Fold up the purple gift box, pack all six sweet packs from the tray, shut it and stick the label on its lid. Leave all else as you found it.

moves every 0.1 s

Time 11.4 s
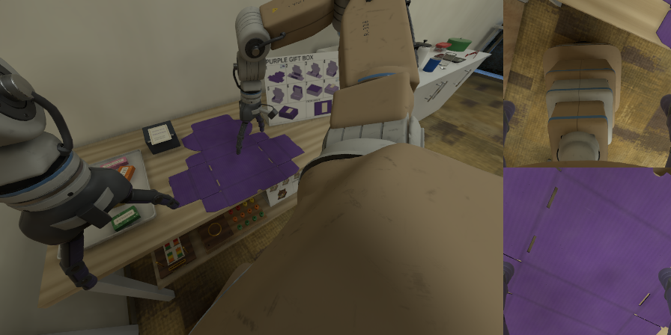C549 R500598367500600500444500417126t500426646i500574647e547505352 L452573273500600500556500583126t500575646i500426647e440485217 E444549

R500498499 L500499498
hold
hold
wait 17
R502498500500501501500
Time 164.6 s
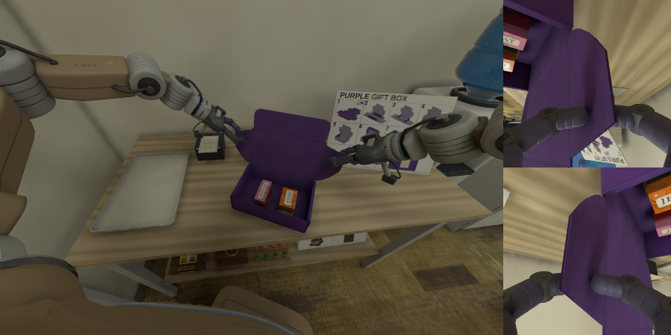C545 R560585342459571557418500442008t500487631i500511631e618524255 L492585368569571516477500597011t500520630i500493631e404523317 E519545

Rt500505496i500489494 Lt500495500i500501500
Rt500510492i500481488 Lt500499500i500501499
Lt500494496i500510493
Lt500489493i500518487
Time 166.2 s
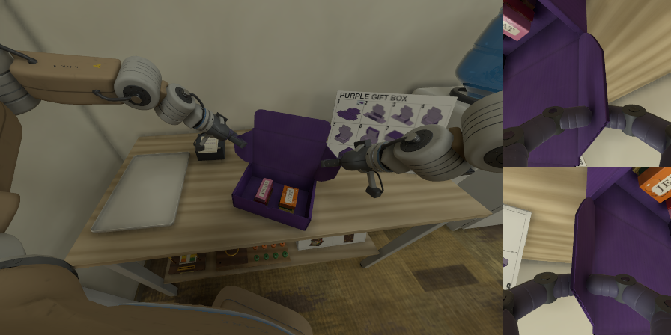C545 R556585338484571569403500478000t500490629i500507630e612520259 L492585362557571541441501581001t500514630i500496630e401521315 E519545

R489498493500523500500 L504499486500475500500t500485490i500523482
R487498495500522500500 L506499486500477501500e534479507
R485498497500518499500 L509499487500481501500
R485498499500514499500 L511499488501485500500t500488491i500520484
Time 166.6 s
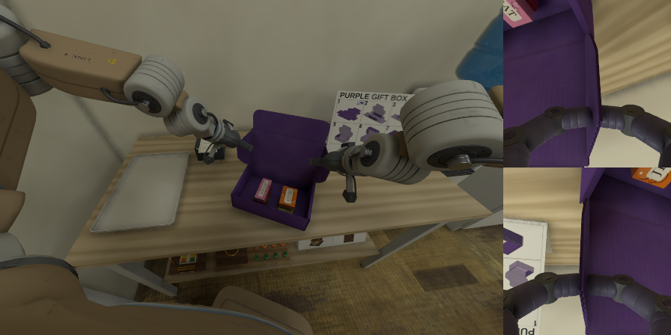C545 R552585337503571571400500505000t500491629i500505630e597515267 L495585358543571556420501560000t500513629i500498630e412514317 E519545

R484498501500510500500 L514499489501488500500t500492495i500515490
R485499502500506500500 L514498491500492500500t500495497i500511493
R489499501 L511498494t500492496i500513491
R493499500 Lt500489494i500515488
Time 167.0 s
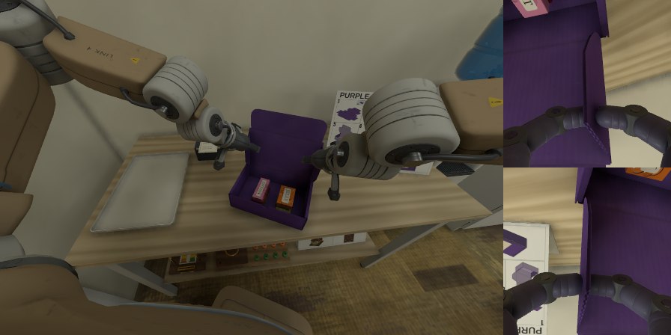C545 R548585338510571570401500513000t500490629i500505630e586514271 L498585356537571561414500552000t500515629i500498631e424510319 E519545

Lt500487493i500517486
Lt500486492i500519484
Lt500484491i500521481
R495499500t500511494i500483486 L502499498500502500500t500487493i500518485
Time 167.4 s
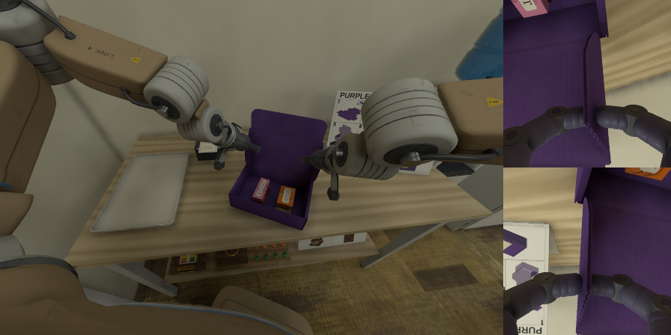C545 R548585338510571570401500513000t500489629i500505630e586514271 L498585356537571561414500552000t500515629i500499631e425510318 E519545

R491499501t500509495i500486488 L501499498500505500500t500489494i500515487
R488500499500496501500t500508496i500488490 L499501496499508500500t500490495i500513489
R488503492500492501500t500507496i500489491 L498503489499510499500t500491496i500512490
R489507485500488500500t500507497i500490492 L497507481500512499500t500492497i500511491
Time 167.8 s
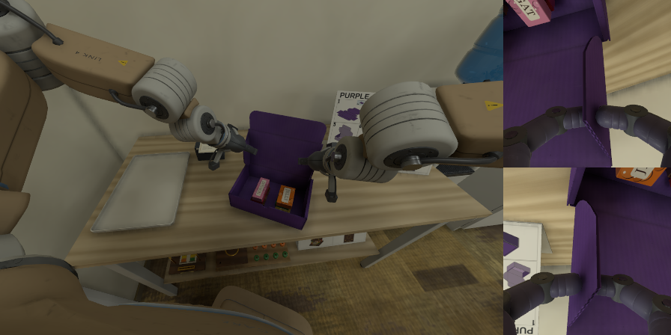C545 R545586337506570571400500508001t500488629i500505630e586515272 L496586354542570557420500560001t500515629i500498631e419512318 E519545

R489511479500484500500i500490492e520505495 L496511476500515500500i500511491
R489514476499482501500t500507498i500490492 L495515473499517500500t500492497i500511491
R489518474499480501500t500507498i500490492 L494518472499518500500
R490521475499481501500 L495521473499518500500t500492497
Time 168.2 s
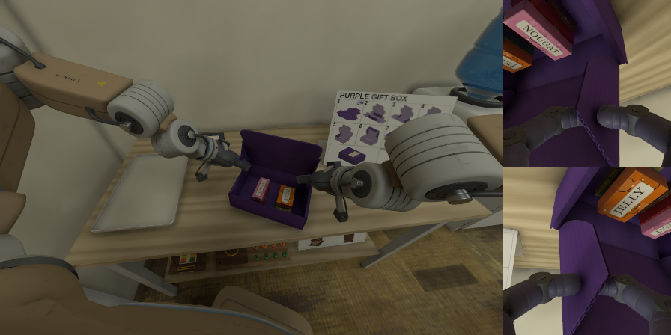C545 R541592328489570570401501484004t500487629i500507632e595517269 L493592344553571547434500575004t500516629i500496633e407519318 E519545

R492523476499482501500 L495524474499517500500t500492498e473526495
R493524479499484501500t500507499 L496524477499514499500t500493498i500513488
R494525482500488501500 L497524481499511499500
R495524486500493501500 L498523486500507500500
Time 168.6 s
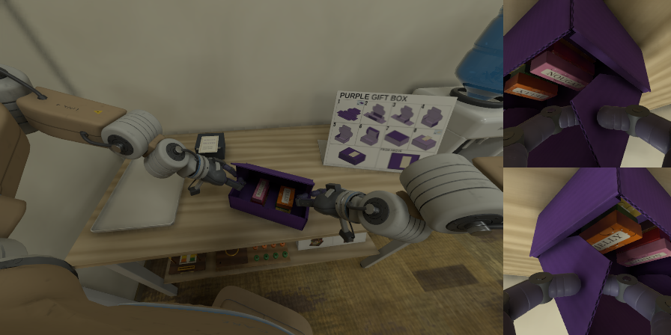C545 R539602320477570567406501467006t500487629i500509633e605527267 L491603336560571538447500585006t500516628i500494634e398530316 E519545

R496523489 L498522490500504500500
R497520491t500506500i500486489 L498519492t500494500i500516486
R498517493e503514500 L499516494
R498512495t500503500i500492494 L500510496t500497501i500509493
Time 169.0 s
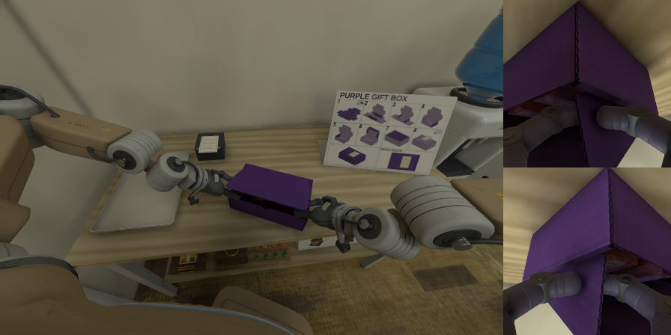C545 R539610318476570567406500466005t500487629i500509633e606534267 L489611334560571537448500585005t500516628i500494634e396537315 E519545

R498505497499498500500t500500499i500499500 Lt500499500i500501500
Rt500498500i500502500 L502500498t500502500i500498500
Rt500496500i500504500 Lt500504500i500496500
Rt500491502i500513499 Lt500510502i500486498
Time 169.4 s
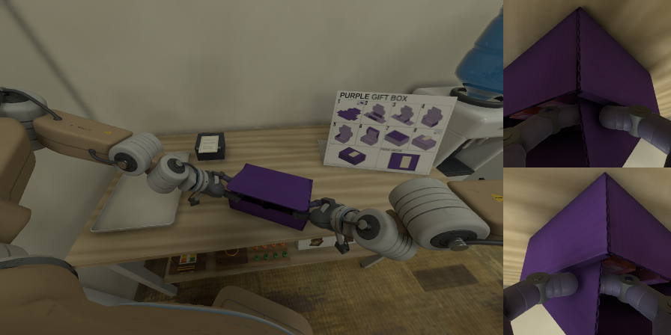C545 R538611318476571566406500465009t500484629i500510633e606535267 L489612334561571536448500586009t500518628i500492634e395538315 E519545

Rt500488501i500513498 L501498499500501500500t500514502i500483497
Rt500488501i500509498 Lt500513502i500488497
Rt500498500i500503499 Lt500511502i500495498
Rt500504500 Lt500507502
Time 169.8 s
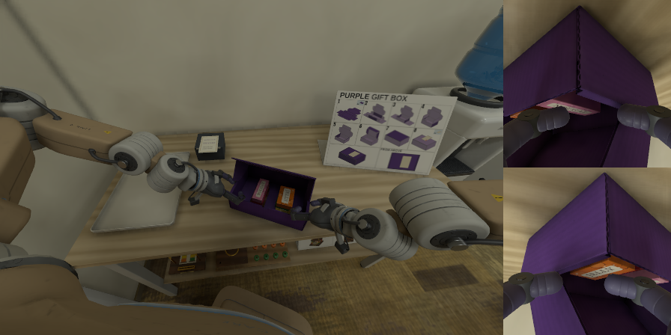C545 R538611318475571566406500465032t500473630i500522631e606535267 L489611334561571536449500586039t500534631i500478631e395538315 E519545

Rt500506500 L501499499t500499501i500501500
Lt500491499
Lt500487499
Lt500487499
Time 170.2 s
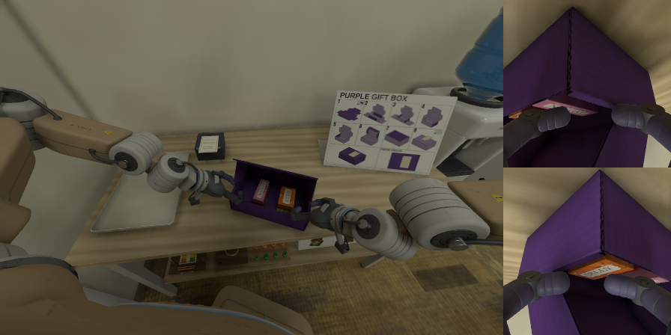C545 R538611318475571566406500465027t500478630i500522631e606535267 L490612334561571536449500586033t500528631i500479631e395538315 E519545

Lt500490498
hold
Lt500498499
Lt500502501
Lt500503501
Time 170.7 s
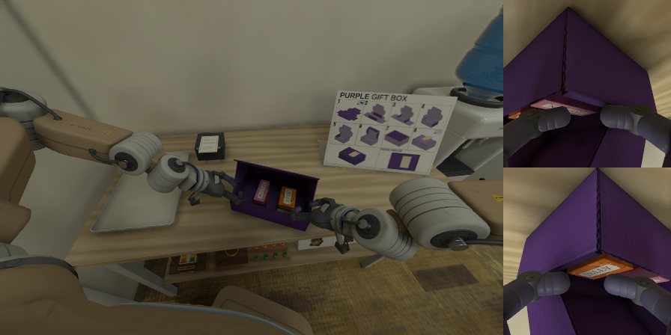C545 R538611318475571566406500465027t500478630i500522631e606535267 L490612334561571536449500586024t500519629i500479631e395538315 E519545

R500499497 L500498497t500503501
R498498493 L499498494
R497497490 L498497491t500502501
R497496490 L497497490t500501500
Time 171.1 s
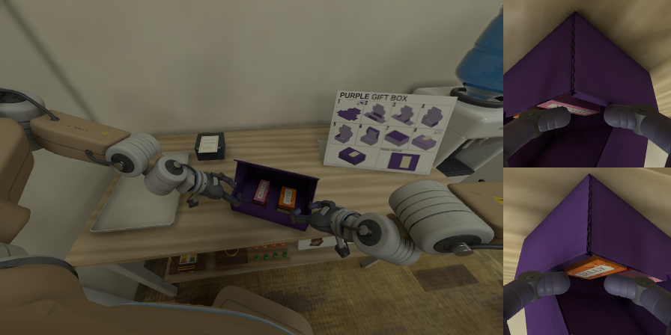C545 R537610315475571566406500465027t500478630i500522631e606535268 L489611332561571536449500586027t500522630i500479631e395538315 E519545

R502496487498501500500 L492496490499499502500
R511495481494503498500 L480495492496497506500
R523488479489506496500 L470488498494495510500e496472494
R535477484485510495500 L464477508491491513500e501459493
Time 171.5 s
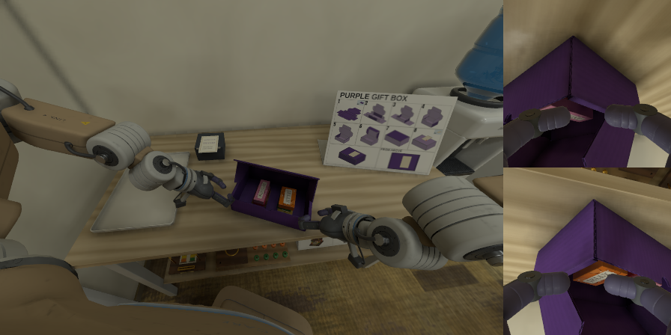C545 R544607308481578559405500470027t500478630i500522631e605528267 L480608330552578534445501583027t500522630i500479631e392532313 E519545

R535474490485511496500 L470472522486486512500t500511502i500489500e505457494
R522483495491507497500 L487476535479483506500t500514507i500480512
R510490498500498497500t500491500i500509500 L502482543474482500500t500517512
R508489501511487496500 L509485545473482497500t500510509
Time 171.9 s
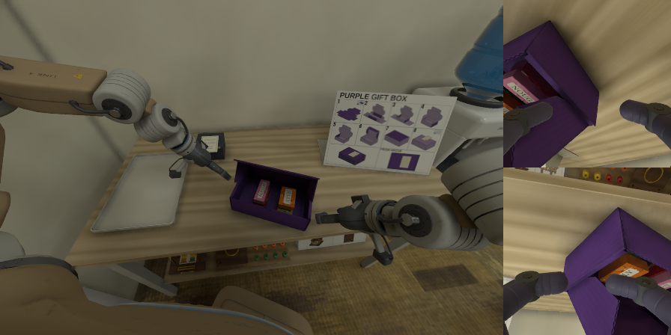C545 R552601307488584553403501476030t500476630i500523631e608518262 L474601342541588521429517568057t500536637i500462640e396521312 E519545

R511483501518479495500 L510484544474482496500
R513481499521476494500 L510484543474482496500t500503502
R513481499521476494500 L518487535478485495500t500502500i500502498
R513482501521476494500 L535491519486492493500t500499498
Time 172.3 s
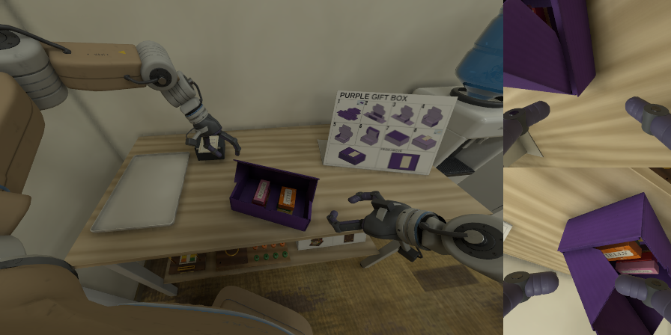C545 R556593307472567569418521446045t500469630i500530631e625526247 L481595360546589497418544536065t500542642i500460642e410520319 E519545

R514481502522476494500 L549495506493498491500
R514480501522475495500 L554497502495501491500
R508479502522475495500e518524450 L555498501495501491500
R495480503521477495500e508513474 L554498501495501491500
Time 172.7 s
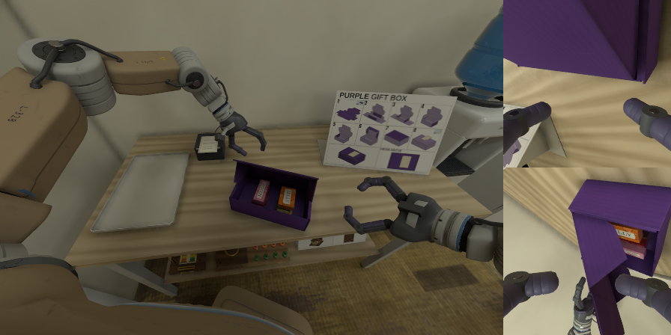C545 R560586309455551573440543433045t500469630i500530631e636540224 L501594361555583489423555533062t500540640i500461641e426525324 E519545

R483482503520478495500 L554501498495500490500
R478482502520478496500 L555508489496500491500
R478482502520478496500 L557514481496499492500
R479482502519479495500 L557516478496498492500
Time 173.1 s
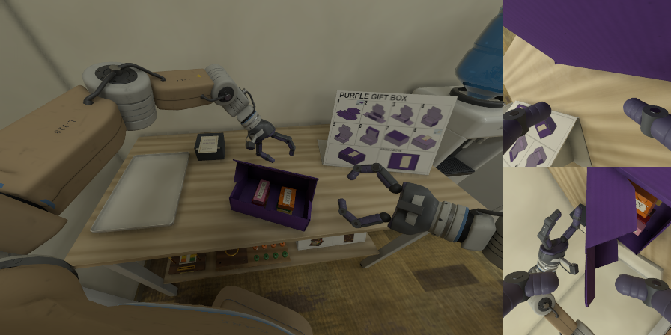C545 R551578310433533567468568434045t500469630i500530631e637544223 L528598356565574482431567527062t500540640i500461641e442533325 E519545

R482485502515482496500 L547513482497498493500
R489492500508490498500 L524506490
R495497499
L498499498500500499500
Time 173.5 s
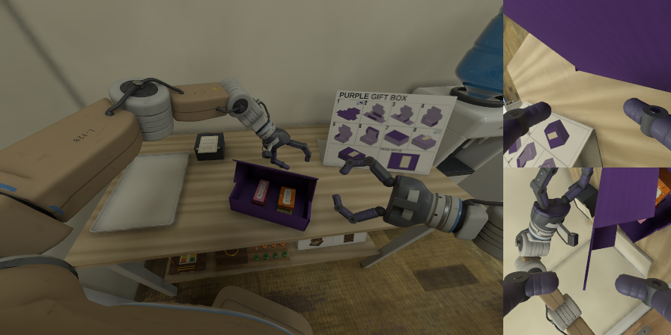C545 R547575310426529561479576438045t500469630i500530631e636544226 L538601353568571481434571525062t500540640i500461641e449538325 E519545

hold
hold
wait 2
R498498500 L498498499
hold
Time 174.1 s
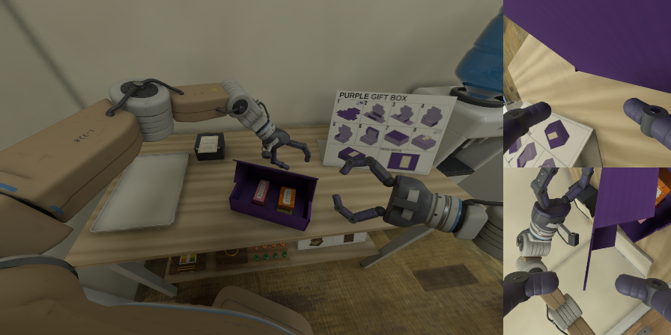C545 R547575310426528561478576438045t500469630i500530631e636544226 L538601353569570481434571525062t500540640i500461641e449539325 E519545

hold
hold
R491500503501499499500t500501500i500499500 L499499500500499500500
R483500507502498499500t500507500i500494500 L500498501501498500500
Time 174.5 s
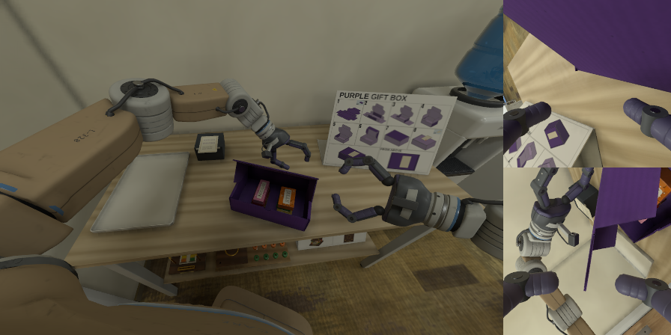C545 R546575311426528561479576439045t500469630i500530631e635544227 L538601353569570481434571525062t500540640i500461641e449539325 E519545

R474500510
R468499511t500505500e486502533 L498498500500499500500
R465499510t500503499i500495498e483501535 L498499499
R464498510t500502500i500495500e481501535
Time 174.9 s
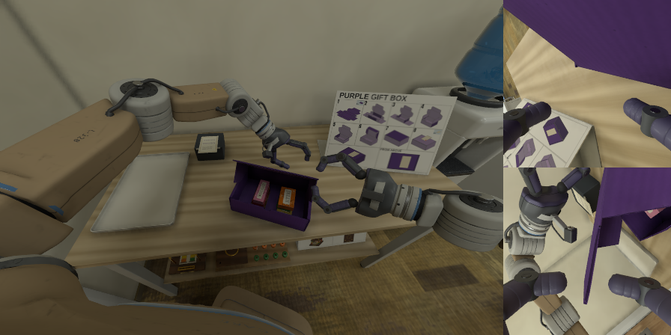C545 R534576316425528560480577439032t500476630i500524631e631546239 L538601354569570483434571524062t500540640i500461641e449539325 E519545

R463499510i500495500e480503534
R465498510t500502500i500496500e479504531
R477499505502500499500t500503500i500495500e485503520 L499501498
R491500500503500499500t500503500i500495500 L499505498
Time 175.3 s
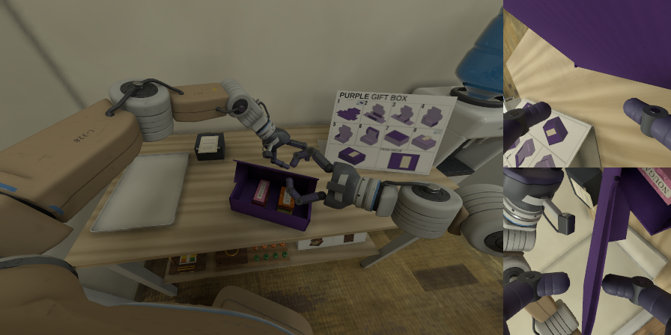C545 R521576320425528560481577440024t500479630i500519630e623546251 L538601353569570483434571524062t500540640i500461641e449539324 E519545

R499501497503501499500t500503500i500495500 L499507497
R499501496503501499500t500504500i500495500 L499506498
R499501496503500499500i500495500 L499506498
R498501497504500499500t500504500i500495500 L499507498
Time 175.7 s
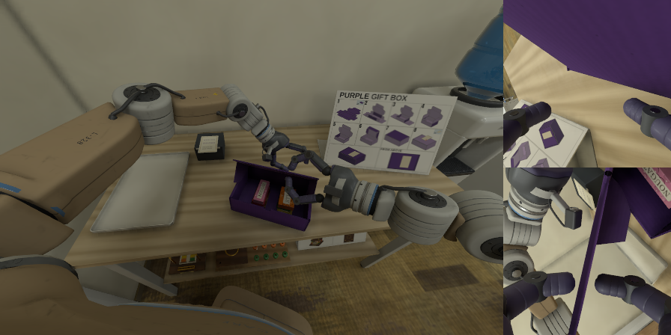C545 R521576319426527562481580443014t500483630i500513631e623548251 L538604353569570483434571524062t500540640i500461641e449541325 E519545

R498502496506501498500t500504500i500495500 L498507497
R498503494507502496500t500504500i500495500 L498506496e500501500
R498504494508503495500t500499500i500495500 L498505496
R497505494509503495500t500500499i500497500 L498504496
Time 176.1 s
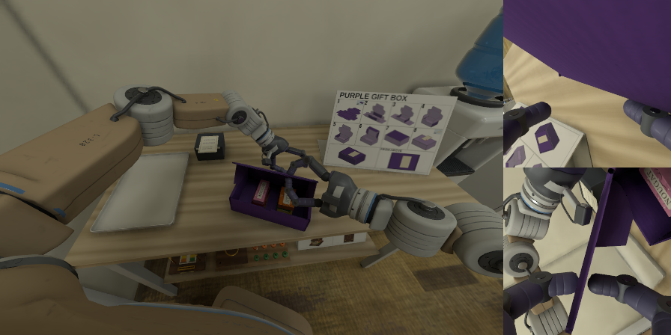C545 R520578318428524565484585450006t500486630i500508631e623552251 L538607352569570483434571524062t500540640i500461641e448541325 E519545

R497505494512505494500t500504497i500495496 L498503497
R497505494514506493500t500510494i500488491 L498500498
R497505494515507493500t500515491i500482485 Lt500501500
R498505494515507493500t500514491i500481485
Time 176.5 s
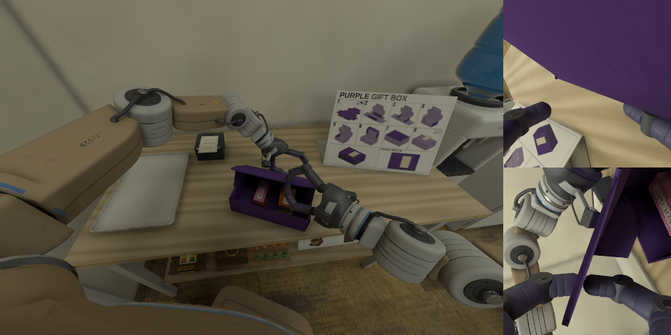C545 R520580316436518575490595469001t500487629i500505629e620563250 L537609352569570483434571524062t500540640i500461641e448542325 E519545

R499505495515507494500t500515491i500480485
R499506496515506494500i500479485
R499506497515506495500
R499507498514507495500i500479484e481534489
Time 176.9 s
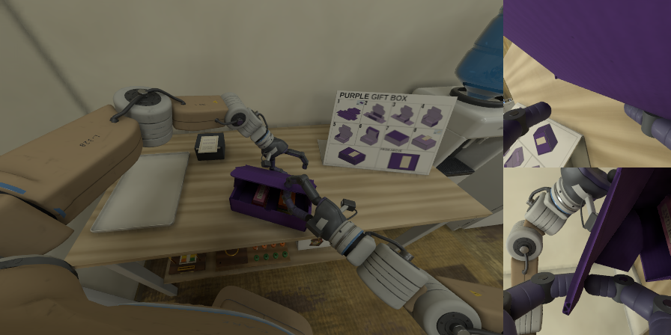C545 R519583314443507582496599489001t500488629i500505629e614579245 L537609352569570483434571524063t500540640i500461641e448542325 E519545

R500511498513505496500e485526490
R500513499511503496500
R500509500507501498500
L500499498t500499500
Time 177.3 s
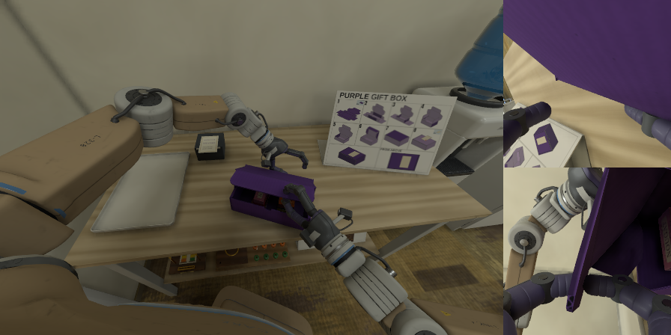C545 R519587314447499585501600502000t500488629i500504629e610587242 L537608352569570483434571524063t500541640i500461641e448542325 E519545

hold
hold
R501508503506501498500t500513493i500482487
R502515505510500496500t500511494i500485489
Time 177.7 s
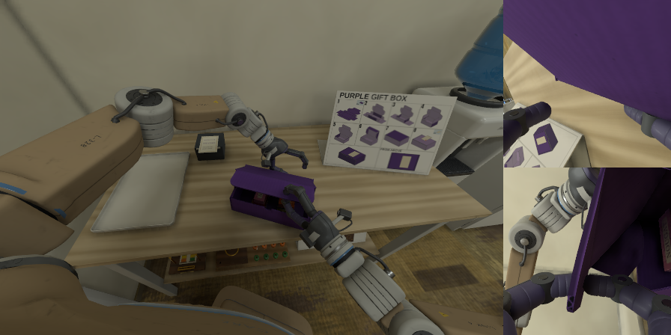C545 R519588314447496585501600505000t500488629i500504629e610588241 L537609353569570483434571524063t500540640i500461641e448542325 E519545

R503518508511500496500t500509496i500488492
R503516510510500497500t500507497i500490494
R503515512508500497500i500491494
R503513513505500498500t500507497i500492495
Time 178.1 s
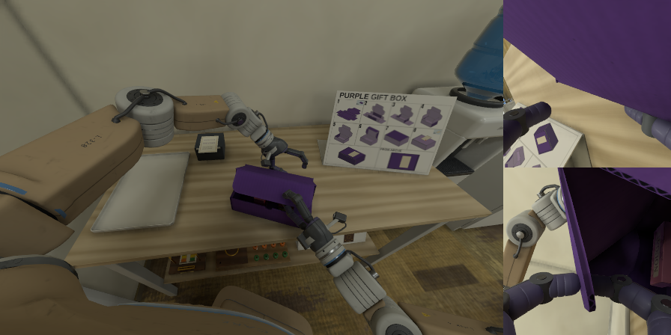C545 R520594316447487584506598519001t500487629i500504630e608591240 L537608353569570483434571525063t500541640i500461641e449542325 E519545

R503510514
R503508513499500500500
R502505509t500508498i500490493
R501503506
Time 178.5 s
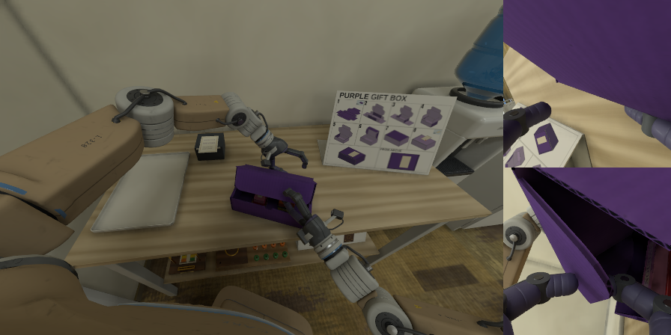C545 R522597320446485583507597522006t500485629i500507632e607591241 L537608353569570483434571525063t500541640i500461641e449542325 E519545

Ri500489491
hold
Rt500508498 Lt500498499
Rt500506499i500492494 L499499495500500500500t500502505i500496505
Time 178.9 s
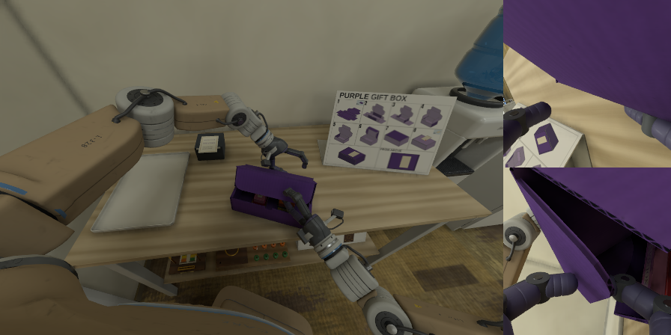C545 R522597320446485583507597522006t500484629i500507632e607591241 L537608353569570483434571525063t500540640i500461641e449542325 E519545

R501503503496500501500t500502500i500497499 L497498495502506497500t500503506
R502505502495499502500t500499500i500501500 L495497494504512494500t500503506
R502506502495499502500t500497500i500504500 L495498495504514493500t500502504
R502507501495499501500t500496500i500508499 L495498495505515492500
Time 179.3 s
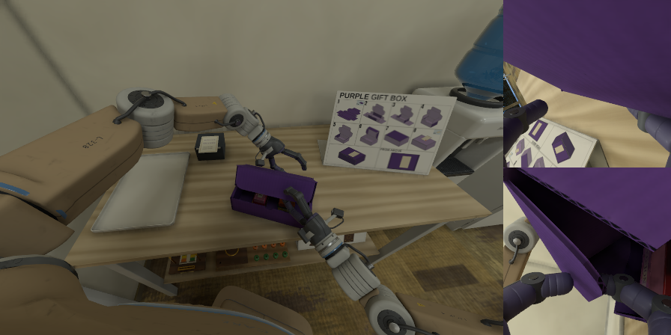C545 R522597321446488583505598518009t500480629i500506633e608590241 L536608352571566475445574540071t500544647i500457646e449543325 E519545

R502508500495498501500t500489501i500521497 L495497496505516492500t500501501
R503509499495498501500t500489502i500524497 L495497497505515493500t500500499i500501499
R502510496492500502500t500490502i500527498 L497499497506510497500t500499497
R502513494489502502500i500527500 L499500497506506500500i500501500
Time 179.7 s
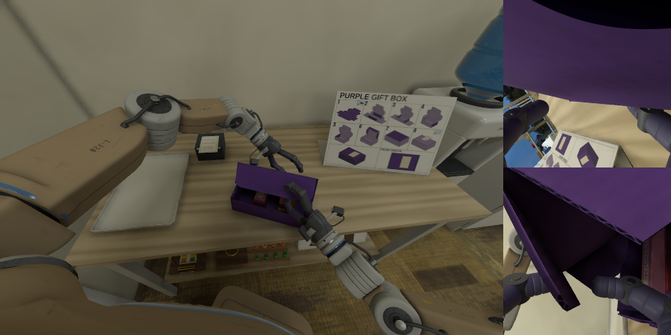C545 R522597321446493584502599510030t500466631i500512627e609589241 L534607350570564467459573555070t500544646i500458645e451544324 E519545

R502513492488502503500t500496503i500509503 L500501496506504502500t500497499i500507499
R501514490486502504500t500505501i500496501 L500500496506504502500t500495500i500510498
R500512491484502505500t500513498i500485496 L500500497506504502500t500498500i500502500
R499508493482503505500t500512498i500492498e504493504 L500500497505503501500t500501498i500495500
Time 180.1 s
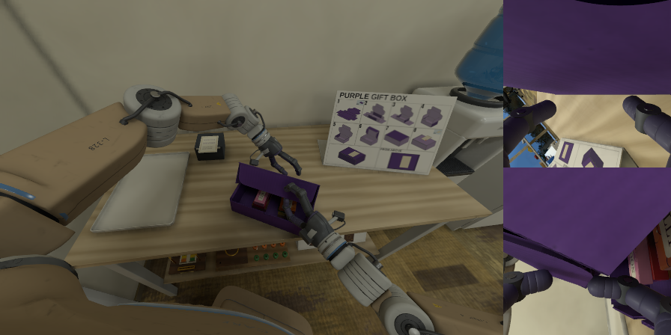C545 R522599319447505585499600494028t500463633i500508627e611588241 L534608350566568468460568562059t500540645i500465644e452542324 E519545

R499504495480503506500t500510497i500498500e504488509 L499499497505502501500
R498501495480503506500t500504497e505486510 L498499497505502501500
R498503494481503505500t500502498i500509503e504486511 L499500497505502501500
R498504493482504504500t500499500i500518504e504484513 L499500497504502501500
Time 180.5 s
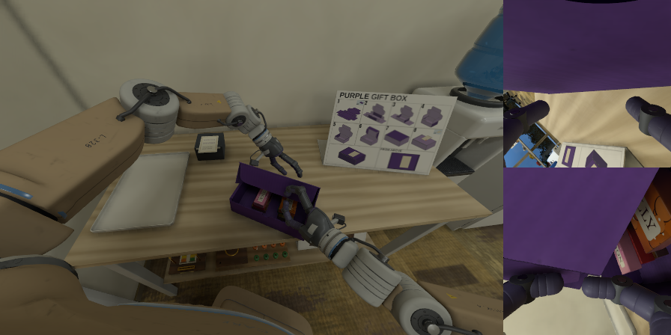C545 R522601317450526583490593465015t500473629i500505626e613583244 L534609349563572471461562568068t500543644i500458644e451539324 E519545

R498506493482504504500t500498502i500524505 L499500497504502500500
R499507494484504503500t500504501i500516503 L500500497504502500500
R499510494491503501500t500497502i500514501 L499501497505502500500
R499516494499502499500t500496501 L499502496506502501500
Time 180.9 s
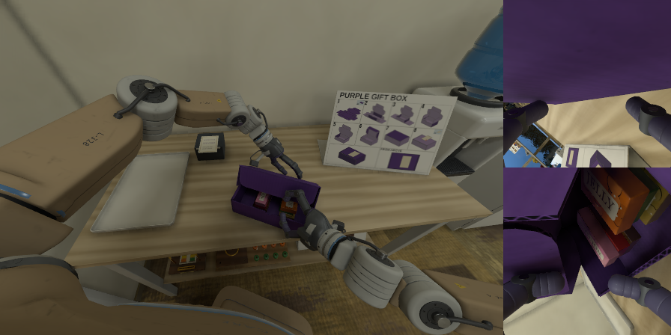C545 R521605314453538580486586451037t500472631i500526630e613578248 L534609349563573473464558573069t500543644i500457644e451538324 E519545

R499518496507500498500t500493502i500506500 L499503495506503501500
R500520500513499497500i500506502 L499504495506503502500
R503520503515499496500t500497501i500513505 L499505496506503502500i500501501
R504521503514499495500t500498500i500520508 L499506496506503502500
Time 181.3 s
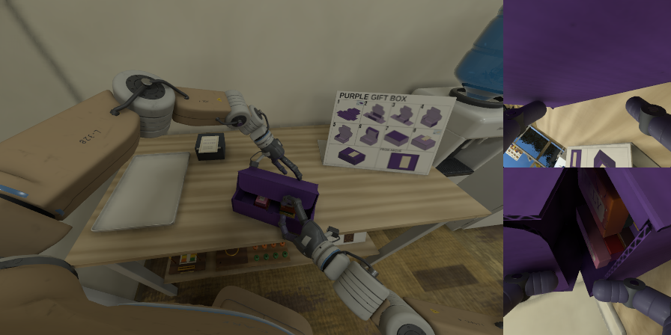C545 R520610314452525584489594466026t500468631i500511621e609589242 L534609349561576477465551579070t500542644i500456644e451536325 E519545

R505524502510500496500i500527510 L499507496506502502500
R505526500505499497500i500535513 L499508495507502502500i500503501
R504522492499495500500i500544514 L499509495507503503500
R507517484494492503500t500497502i500551516 L499510495508503503500t500500499i500506500
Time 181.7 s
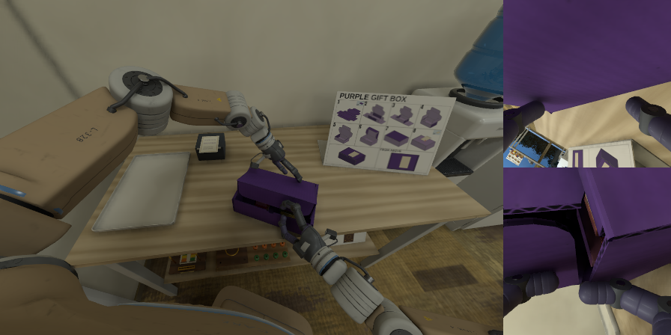C545 R520612313448519583490595472016t500469630i500502619e609591240 L534610349560578482467544583072t500542643i500454643e450535325 E519545

R522512479i500557514 L500512494510503504500
R541509480t500501502i500560512e535478477 L500512494511502504500t500499500
R549490487t500503502i500525502 L500510494511501505500t500495499i500512500
R545485493t500502502i500485497 L499509495510501504500t500499499i500507500
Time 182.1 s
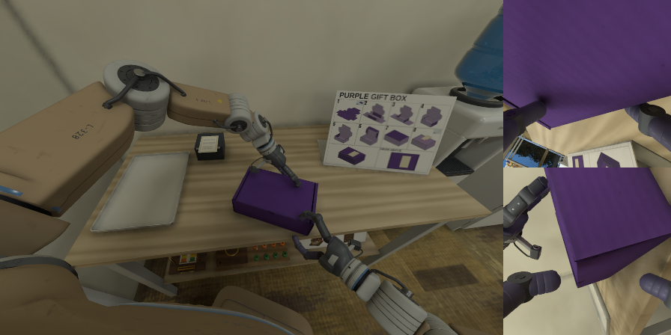C545 R534613305446523581491594467064t500470633i500551634e620583231 L534613347557582491467533588067t500540643i500457642e449532325 E519545

R541485493500499501500t500503499i500476496 L499506497509501503500i500506499
R537487493t500502497i500480497 L498507498507500503500
R523492495t500501498i500489498 L498508498505500503500i500507500
hold
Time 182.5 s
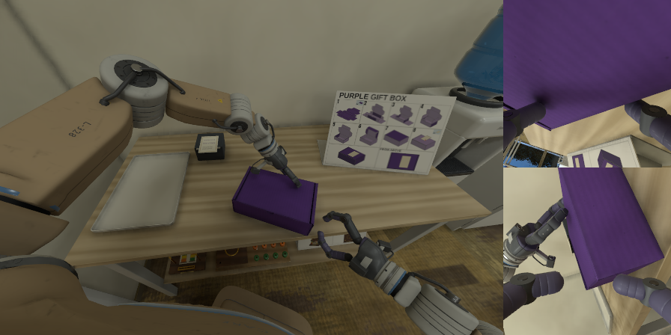C545 R546609303445523581491594467039t500473631i500529631e630572222 L534613347556583496467527590068t500541642i500456640e449531325 E519545

R499499500 Li500508502
Rt500500499
Li500510503
hold
R499496504493504503500 L498499500i500511503
